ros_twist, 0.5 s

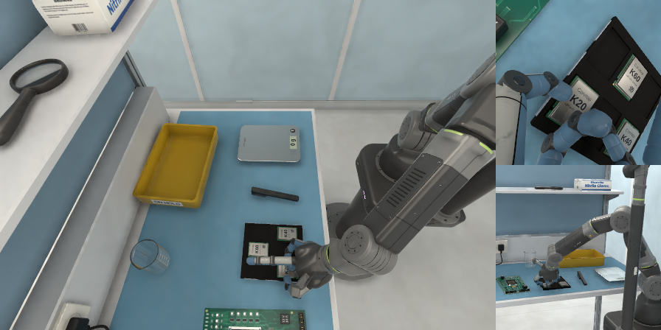R 426 381 897, 56 2 -83, 0 -100 -2, 29, tips 0 -20 134, 115 0 129, 0 25 132, 20 0 94. Camera 467 516 1582, 10 -56 -82, -99 -7 -7

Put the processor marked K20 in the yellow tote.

twist: {linear: {x: 0.002, y: -0.003, z: 0.096}, angular: {x: -0.01, y: -0.05, z: -0.02}}
gripper: {position: 0.014}
thumb: {thumb_x: 0.000, thumb_y: 0.000, thumb_z: 0.000}
index: {index_x: 0.000, index_y: 0.000, index_z: 0.000}
middle: {middle_x: 0.000, middle_y: 0.000, middle_z: 0.000}
ring: {ring_x: 0.000, ring_y: 0.000, ring_z: 0.000}
